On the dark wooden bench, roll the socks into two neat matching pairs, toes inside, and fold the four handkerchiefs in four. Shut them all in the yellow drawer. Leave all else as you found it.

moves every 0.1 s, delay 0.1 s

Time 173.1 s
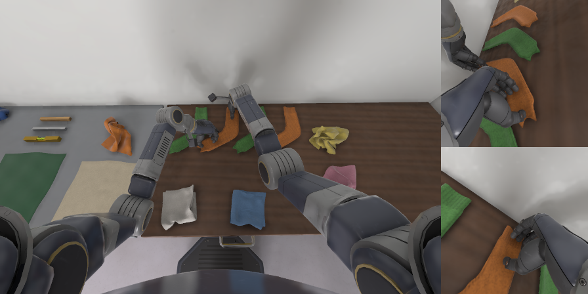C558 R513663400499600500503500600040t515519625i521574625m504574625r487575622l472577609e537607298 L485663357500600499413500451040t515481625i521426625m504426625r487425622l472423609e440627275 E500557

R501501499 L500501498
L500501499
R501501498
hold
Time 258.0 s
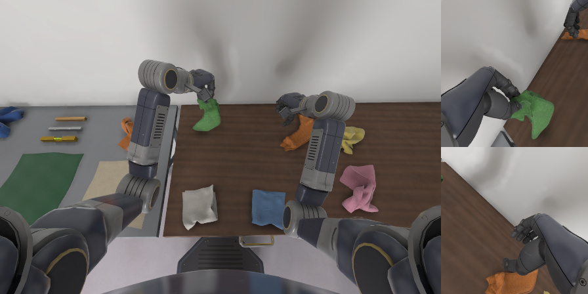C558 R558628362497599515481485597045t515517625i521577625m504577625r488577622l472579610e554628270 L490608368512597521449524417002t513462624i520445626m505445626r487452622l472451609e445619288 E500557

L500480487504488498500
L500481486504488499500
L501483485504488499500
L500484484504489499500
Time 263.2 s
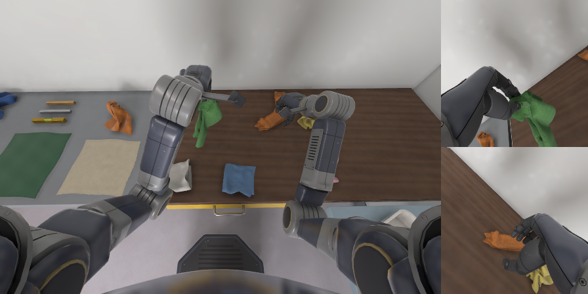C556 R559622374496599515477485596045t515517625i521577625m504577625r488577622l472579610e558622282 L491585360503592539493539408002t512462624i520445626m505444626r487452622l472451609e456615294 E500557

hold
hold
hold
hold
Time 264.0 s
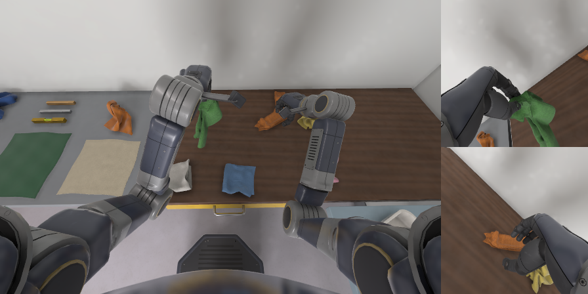C556 R559622374496599515477485596045t515517625i521577625m504577625r488577622l472579610e558622282 L491585360503592539493539408002t512462624i520445626m505444626r487452622l472451609e456615294 E500557

hold
hold
hold
hold
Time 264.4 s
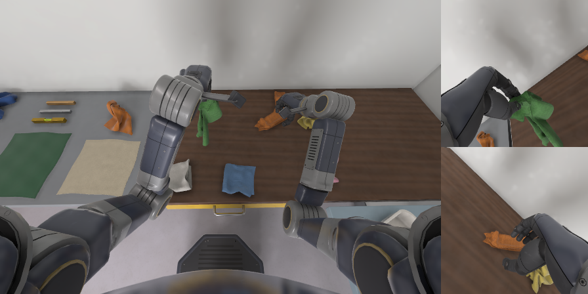C556 R559622374496599515477485596045t515517625i521577625m504577625r488577622l472579610e558622282 L491585360503592539493539408002t512462624i520445626m505444626r487452622l472451609e456615294 E500557

hold
hold
hold
hold
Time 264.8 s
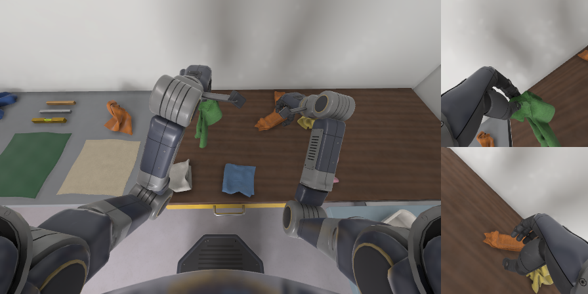C556 R559622374496599515477485596045t515517625i521577625m504577625r488577622l472579610e558622282 L491585360503592539493539408002t512462624i520445626m505444626r487452622l472451609e456615294 E500557

hold
hold
hold
hold
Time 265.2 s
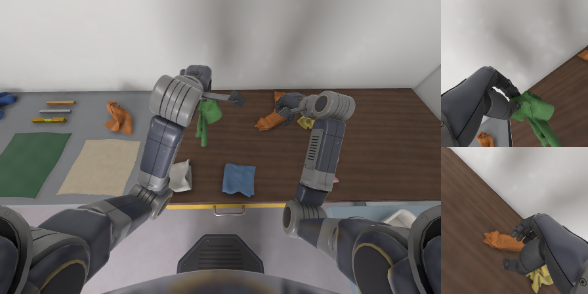C556 R559622374496599515477485596045t515517625i521577625m504577625r488577622l472579610e558622282 L491585360503592539493539408002t512462624i520445626m505444626r487452622l472451609e456615294 E500557

hold
hold
L504499497500502500500
L508499496500503500500
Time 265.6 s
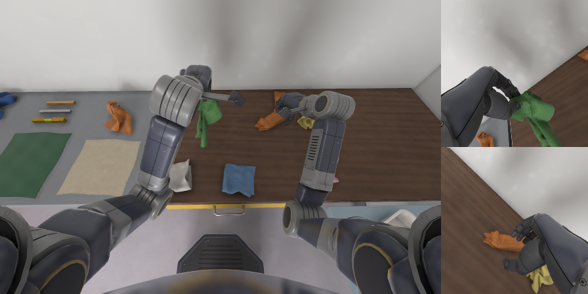C556 R559622374496599515477485596045t515517625i521577625m504577625r488577622l472579610e558622282 L492585360503592539492539408002t512462624i520445626m505444626r487452622l472451609e456615294 E500557

L509500496500504500500
L509500496499504500500
L509500496499504500500
L509500496500504500500
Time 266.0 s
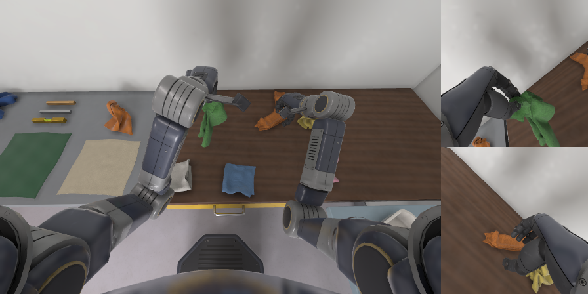C556 R559622374496599515477485596045t515517625i521577625m504577625r488577622l472579610e558622282 L496585359505593538486538408002t513462624i520445626m505444626r487452622l472451609e457615294 E500557

L510500496500505500500
L510500496500506500500
L509501496499506500500
L510502496499506500500
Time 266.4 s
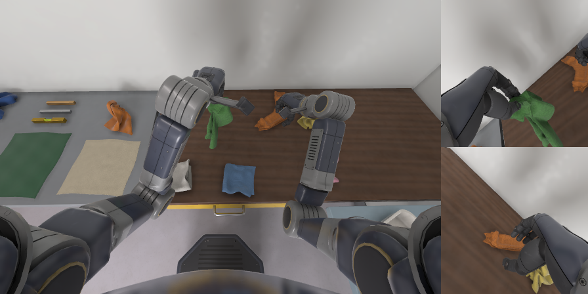C556 R559622374496599515477485596045t515517625i521577625m504577625r488577622l472579610e558622282 L501586358508593536478537410002t513462624i520445626m505444626r487452622l472451609e458615294 E500557

L510501497500506500500
L510501497500506500500
L510502496499507500500
L510502497499508500500
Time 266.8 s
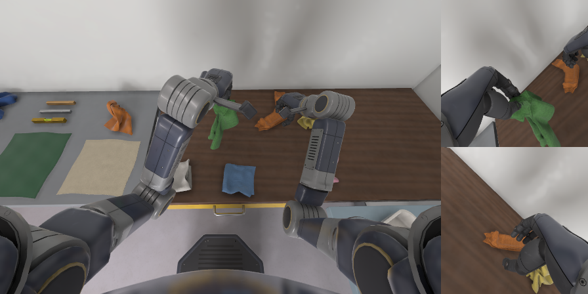C556 R559622374496599515477485596045t515517625i521577625m504577625r488577622l472579610e558622282 L506587356511593535470536412002t513462624i520445626m505444626r487452622l472451609e458615294 E500557

L509503498499509500500
L507503498499509499500
L506504498499509500500
L505505498500509500500
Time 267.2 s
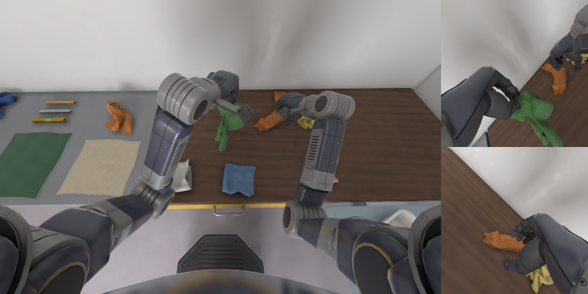C556 R559622374496599515477485596045t515517625i521577625m504577625r488577622l472579610e558622282 L510588356516594531458535416002t513462624i520445626m505445626r487452622l472451609e457615294 E500557

L503505499499509500500
L501506500499508500500
L499508501500505500500
L497512502500503500500
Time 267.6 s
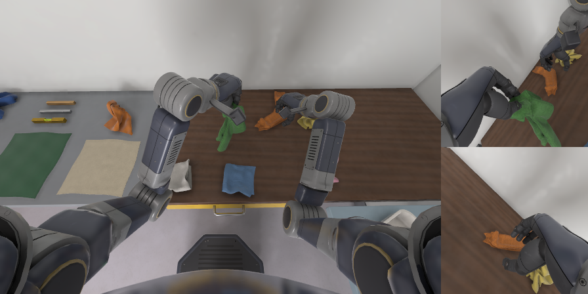C556 R559622374496599515477485596045t515517625i521577625m504577625r488577622l472579610e558622282 L511592356519594529449534421002t514462624i520445626m505445626r487452622l472451609e455616292 E500557

L496515503500503500500
L495516505
L494515506500501500500
L494514506500501500500
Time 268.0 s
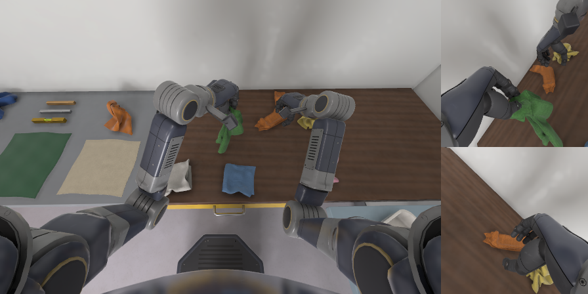C556 R559622374496599515477485596045t515517625i521577625m504577625r488577622l472579610e558622282 L509598359520594528446534423002t514462624i520445626m505445626r487452622l472451609e453619288 E500557

L494512506500500500500
L494511506499498500500
L494510506499497500500
L493510506500497501500
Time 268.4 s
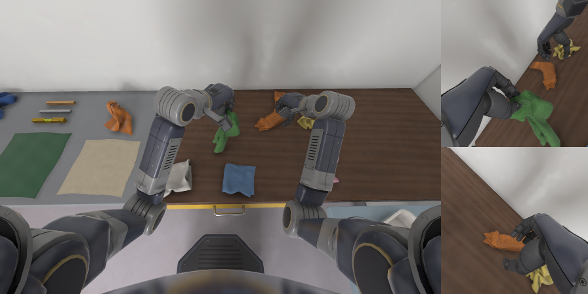C556 R559622374496599515477485596045t515517625i521577625m504577625r488577622l472579610e558622282 L507604362519594527448533422002t514462624i520445626m505445626r487452622l472451609e452620285 E500557

L492510506500497501500
L492509506500497500500
L492508506499497500500
L492508506499497501500
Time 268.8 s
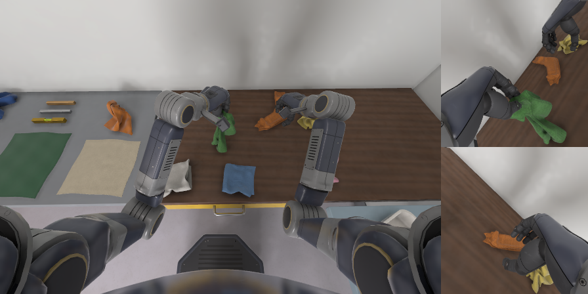C556 R559622374496599515477485596045t515517625i521577625m504577625r488577622l472579610e558622282 L503608365517595527451532419002t513462624i520445626m505445626r487452622l472451609e451621283 E500557

L492508506500497501500
L492507506500497500500
L492506506500497500500
L492505506500498500500
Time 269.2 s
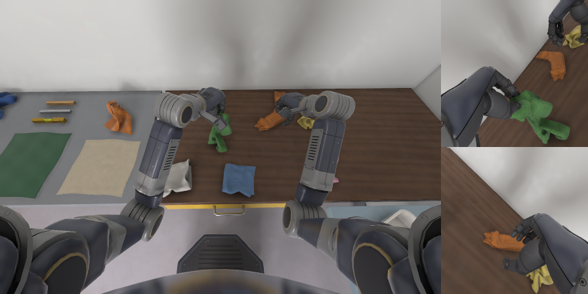C556 R559622374496599515477485596045t515517625i521577625m504577625r488577622l472579610e558622282 L500612368515595528455532417002t513462624i520445626m505445626r487452622l472451609e451622282 E500557

L492504505499498500500
L492504505499498500500
L493504505500498501500
L493503504500498501500
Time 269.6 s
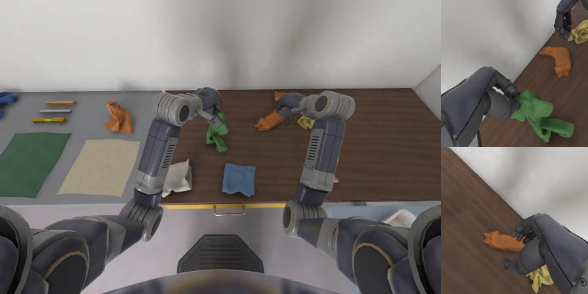C556 R559622374496599515477485596045t515517625i521577625m504577625r488577622l472579610e558622282 L496614371514595527457531415002t513462624i520445626m505445626r487452622l472451609e450622282 E500557

L493502504
L494502504500499500500
L494502504500498500500
L494502503
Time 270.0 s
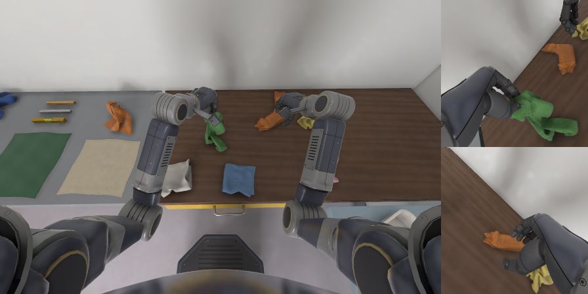C556 R559622374496599515477485596045t515517625i521577625m504577625r488577622l472579610e558622282 L494615373513595527459530414002t513462624i520445626m505445626r487452622l472451609e450622282 E500557

L495502503500499500500
L495502503499499500500
L495501503
L495501503500499500500
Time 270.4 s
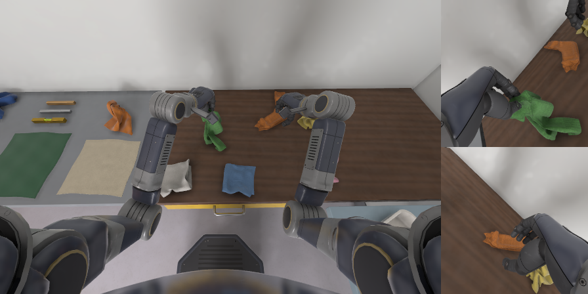C556 R559622374496599515477485596045t515517625i521577625m504577625r488577622l472579610e558622282 L491616375513596527460530413002t513462624i520445626m505445626r487452622l472451609e449622282 E500557

hold
hold
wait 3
L499501500500499500500
L498502502500498500500
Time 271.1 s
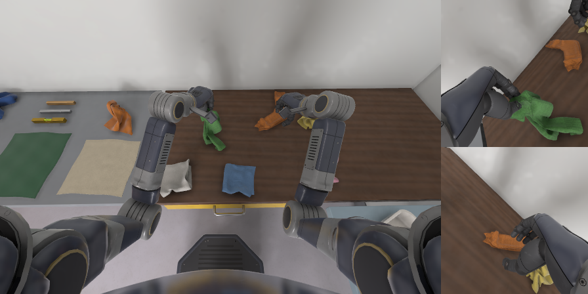C556 R559622374496599515477485596045t515517625i521577625m504577625r488577622l472579610e558622282 L491616376512595527461530413002t513462624i520445626m505445626r487452622l472451609e449622282 E500557

L498503503500497500500
L498503504500497500500
L498504504500497500500
L498504504500497500500
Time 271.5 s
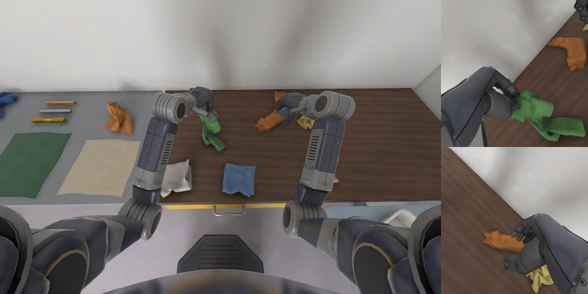C556 R559622374496599515477485596045t515517625i521577625m504577625r488577622l472579610e558622282 L490618377511596527464530411002t513462624i520445626m505445626r487452622l472451609e450622282 E500557

L498504504500496500500
L498504505500496500500
L498505506500496500500
L497506507500496501500
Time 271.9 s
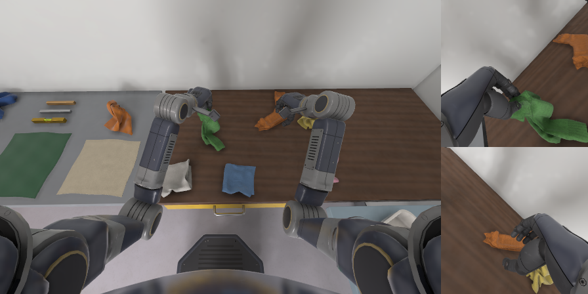C556 R559622374496599515477485596045t515517625i521577625m504577625r488577622l472579610e558622282 L489620380510596528469529409002t513462624i520445626m505444626r487452622l472451609e450622282 E500557

L497507507501495500500
L498507508501494500500
L498508508500494500500
L498508509500494500500
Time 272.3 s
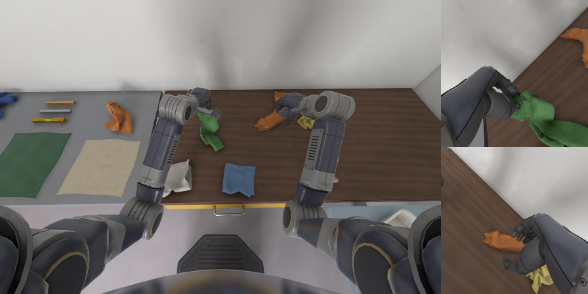C556 R559622374496599515477485596045t515517625i521577625m504577625r488577622l472579610e558622282 L488624384507595529476530407002t513462624i520445626m505444626r487452622l472451609e451621283 E500557

L498508510500494500500
L498509510500493500500
L499509510500493500500
L500509511500493500500
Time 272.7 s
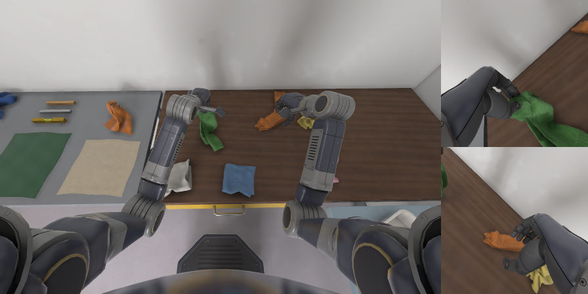C556 R559622374496599515477485596045t515517625i521577625m504577625r488577622l472579610e558622282 L487628389504596529486529405002t513462624i520445626m505444626r487452622l472451609e452620285 E500557

L499509511501493500500
L500509511501493500500
L500509511500494500500
L500509511500494500500
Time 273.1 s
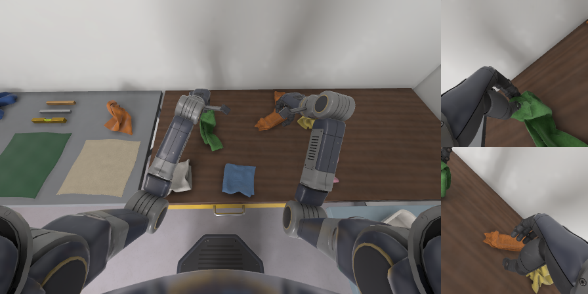C556 R559622374496599515477485596045t515517625i521577625m504577625r488577622l472579610e558622282 L487632394502595530495530405002t513462624i520445626m505444626r487452622l472451609e454619287 E500557

L501509511500494500500
L501508511500494500500
L501508510500494500500
L502508509500494500500
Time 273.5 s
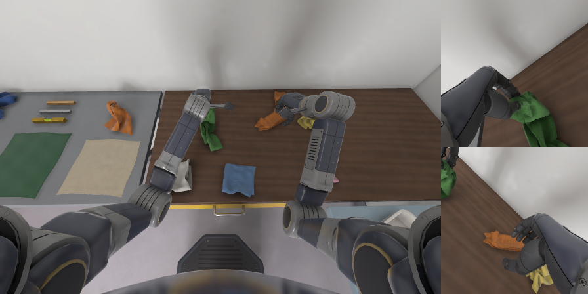C556 R559622374496599515477485596045t515517625i521577625m504577625r488577622l472579610e558622282 L487637399499596529504529404002t512462624i520445626m505444626r487452622l472451609e457617291 E500557

L502507509501495500500
L502506509501496500500
L502506507500496500500
L502505507500495500500
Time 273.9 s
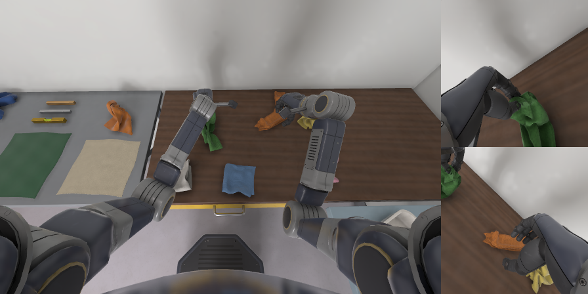C556 R559622374496599515477485596045t515517625i521577625m504577625r488577622l472579610e558622282 L488640404497596529511529405002t512462624i520445626m505444626r487452622l472451609e459615294 E500557

L502505506500496500500
L502504506500497500500
L502504505500497500500
L502503505500497500500
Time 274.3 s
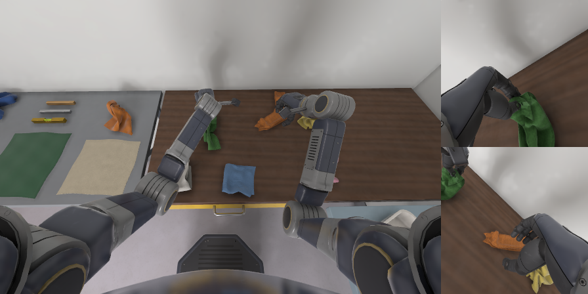C556 R559622374496599515477485596045t515517625i521577625m504577625r488577622l472579610e558622282 L489643407495596529516529406002t512462624i520445626m505444626r487452622l472451609e461612297 E500557

L501503504500497500500
L501503504500498500500
L502502504501498500500
L501502503501498500500
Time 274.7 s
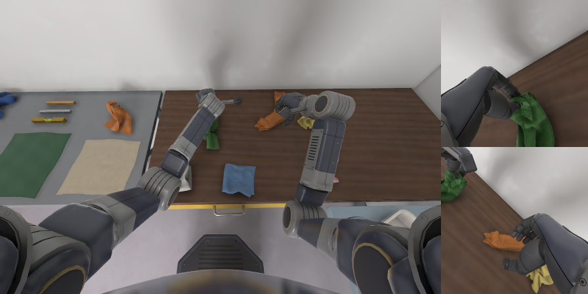C556 R559622374496599515477485596045t515517625i521577625m504577625r488577622l472579610e558622282 L490644409494596529520529406002t512462624i520445626m505444626r487452622l472451609e463610299 E500557

hold
L500499500500499500500
L500499499
hold
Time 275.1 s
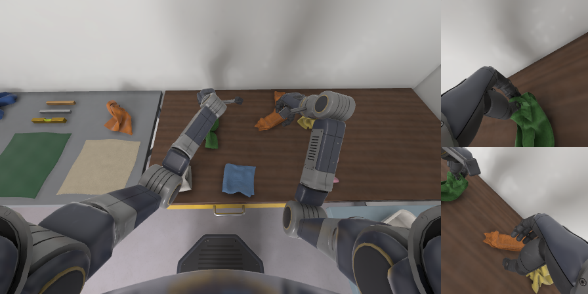C556 R559622374496599515477485596045t515517625i521577625m504577625r488577622l472579610e558622282 L490645410493595529522530407002t512462624i520445626m505444626r487452622l472451609e463609300 E500557

hold
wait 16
L498499502
L498500504501500500500
L498500506502500500500
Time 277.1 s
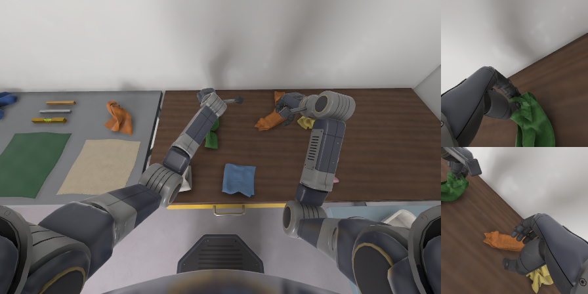C556 R559622374496599515477485596045t515517625i521577625m504577625r488577622l472579610e558622282 L490645411493595529522530407002t512462624i520445626m505444626r487452622l472451609e463609301 E500557

L497500506502500500500
L497500506502500501500
L497500506503500501500
L497500507503500500500
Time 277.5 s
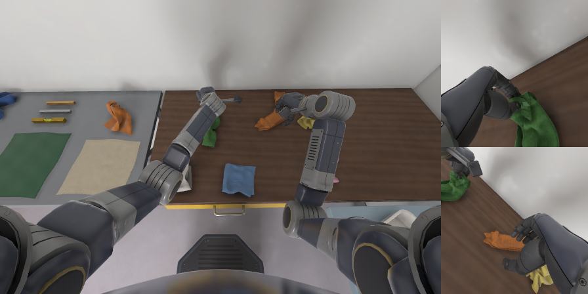C556 R559622374496599515477485596045t515517625i521577625m504577625r488577622l472579610e558622282 L489646415492594532521533408002t512462624i520445626m505444626r487452622l472451609e463607302 E500557

L497501507503500500500
L497502506503500501500
L497502506504500501500
L498501505504500500500
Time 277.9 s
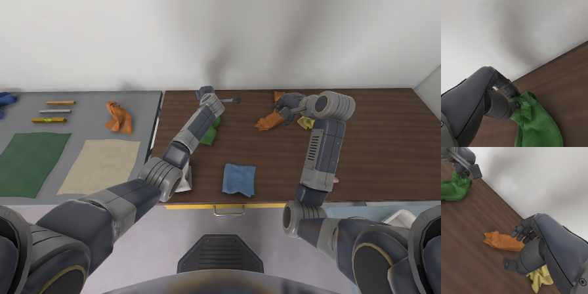C556 R559622374496599515477485596045t515517625i521577625m504577625r488577622l472579610e558622282 L488647418491592537521538410002t512461624i520445626m505444627r487452622l472451609e463606304 E500557

L498502503504500500500
L498504501506500501500
L499505499507500502500
L500506497508500502500
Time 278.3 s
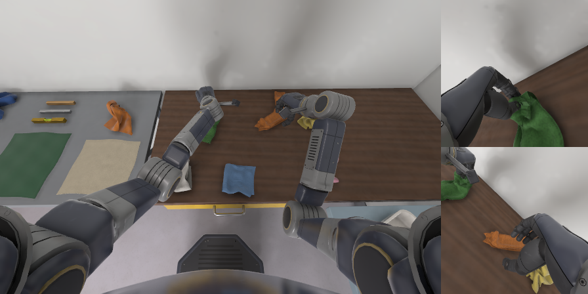C556 R559622374496599515477485596045t515517625i521577625m504577625r488577622l472579610e558622282 L487648420490589544520546413002t512461624i520445626m505444627r487452622l472451609e462607303 E500557

L500506495509500502500
L500508493510500502500
L501507493510500502500
L501506493509500502500
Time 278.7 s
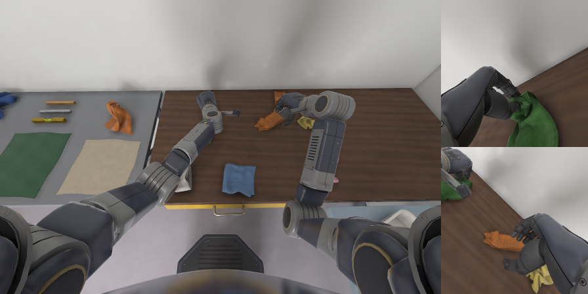C556 R559622374496599515477485596045t515517625i521577625m504577625r488577622l472579610e558622282 L487652418487581557518558421001t512461624i520445626m505444627r487452622l472451609e461610300 E500557

L501504492508500501500
L500503491507501501500
L501503491507502501500
L501502491506501501500
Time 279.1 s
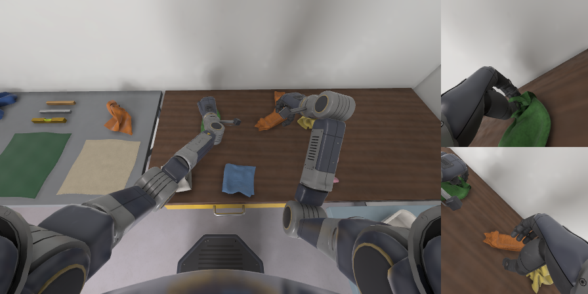C556 R559622374496599515477485596045t515517625i521577625m504577625r488577622l472579610e558622282 L488653415486574566515567428001t512461624i521445626m505444627r487452622l472451609e459612298 E500557

L501502490505501501500
L501501490504501500500
L501502490504501500500
L501501491504501501500
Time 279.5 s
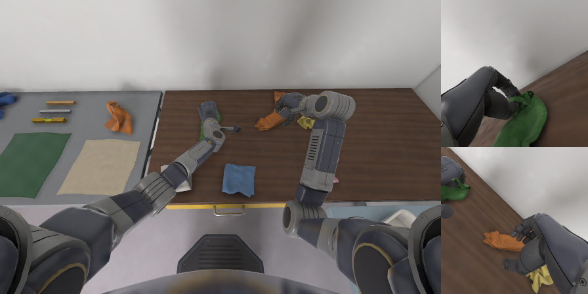C556 R559622374496599515477485596045t515517625i521577625m504577625r488577622l472579610e558622282 L489654412486569571514572432001t512461623i521445626m505444627r487452622l472451609e457614295 E500557

L501500491504501501500
L501500492503501500500
L501500493503501500500
L500500493
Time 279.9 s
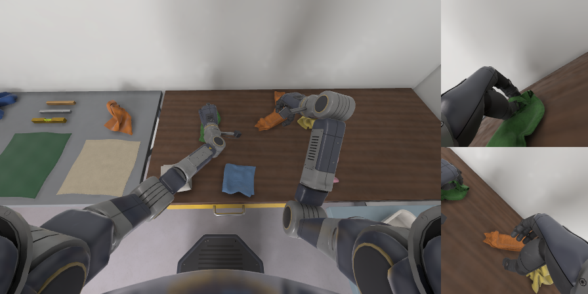C556 R559622374496599515477485596045t515517625i521577625m504577625r488577622l472579610e558622282 L490655409487565574512576436001t512461623i521445626m505443627r487452622l472451609e456616293 E500557

L500499493502500501500
hold
hold
L500500499
